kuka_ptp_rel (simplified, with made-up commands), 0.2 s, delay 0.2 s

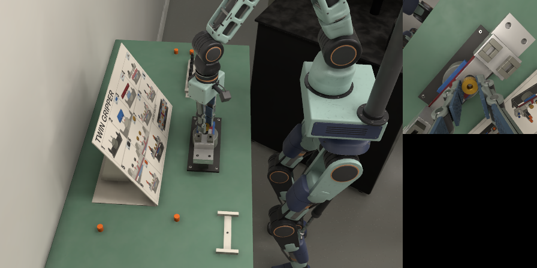R joints -5 21 18 122 -10 38 -118, 404 144 123, 0 0 -100, 53 85 0, 24. Torso joints 417. Base. Camera 360 1154 1144, 4 -69 -73, -100 -7 1

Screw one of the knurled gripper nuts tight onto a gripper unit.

PTP_REL {A1 -5.90, A2 -0.25, A3 -6.68, A4 -0.22, A5 3.71, A6 0.17, A7 19.93}
GRIP(16.6)
